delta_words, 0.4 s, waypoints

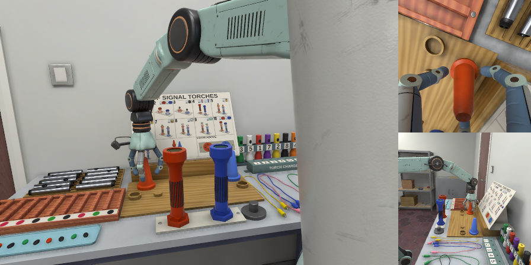R -195 293 781, 0 100 0, -2 0 100, 66, tips 0 -41 146, 36 20 147, -35 21 146. Base. Camera 351, -1 19 98, 100 3 0

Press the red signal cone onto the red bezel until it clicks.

R down 15 tipaway 0 open 1t500500500i500500500m501500500 B500500500
